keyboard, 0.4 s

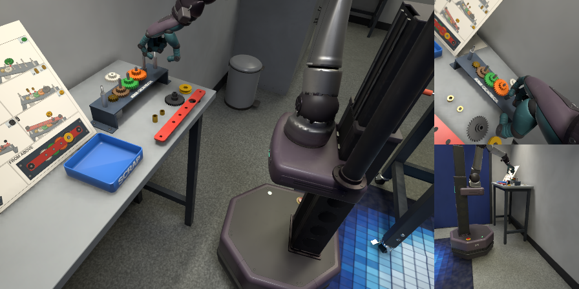R -121 403 769, 0 100 0, -99 0 15, 25, tips 16 20 107, 16 76 110, 6 43 74, -10 41 65, -21 39 60. Base. Camera 1357, 7 68 73, 99 -10 0

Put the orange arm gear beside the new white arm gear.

> a36 f2 w1 q16 x9 thumb 0 4 -1 index 3 -14 -9 middle 0 0 -4 ring 0 0 -3 little 1 0 -2
